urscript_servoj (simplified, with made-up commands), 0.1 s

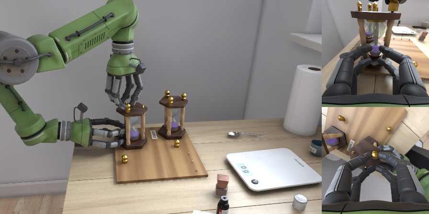R joints -37 -1 62 49 125 141 -53, 449 76 158, 0 0 -100, -82 -57 0, 11, tips 19 -14 146, 18 13 146, -18 5 145, -18 -5 145. L joints -51 -28 12 83 68 66 3, 437 85 49, 98 11 -16, 11 -99 0, 13, tips 18 15 146, 18 -15 146, -18 -16 147, -18 15 146. Torso joints 725. Base. Camera 414 -733 506, 16 90 -41, 99 -16 4
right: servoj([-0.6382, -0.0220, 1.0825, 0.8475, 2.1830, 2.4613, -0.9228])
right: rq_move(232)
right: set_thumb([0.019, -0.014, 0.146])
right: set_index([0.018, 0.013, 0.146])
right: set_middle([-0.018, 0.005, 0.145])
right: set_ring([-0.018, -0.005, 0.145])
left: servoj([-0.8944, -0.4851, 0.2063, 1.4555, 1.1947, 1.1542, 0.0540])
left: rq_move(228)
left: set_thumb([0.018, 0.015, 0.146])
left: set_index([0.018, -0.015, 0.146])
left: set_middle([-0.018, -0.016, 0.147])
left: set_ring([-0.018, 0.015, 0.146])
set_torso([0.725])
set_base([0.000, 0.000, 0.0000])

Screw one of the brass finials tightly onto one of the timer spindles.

right: servoj([-0.6300, 0.0556, 0.9589, 0.9158, 2.1547, 2.5023, -0.4684])
right: rq_move(255)
right: set_thumb([0.019, -0.003, 0.141])
right: set_index([0.018, -0.004, 0.139])
right: set_middle([-0.018, -0.009, 0.138])
right: set_ring([-0.018, 0.008, 0.138])
left: servoj([-0.8870, -0.4825, 0.2001, 1.4445, 1.2071, 1.1421, 0.0658])
left: rq_move(227)
left: set_index([0.018, -0.015, 0.147])
left: set_middle([-0.018, -0.017, 0.147])
left: set_ring([-0.018, 0.017, 0.147])
set_base([0.000, 0.000, 0.0003])
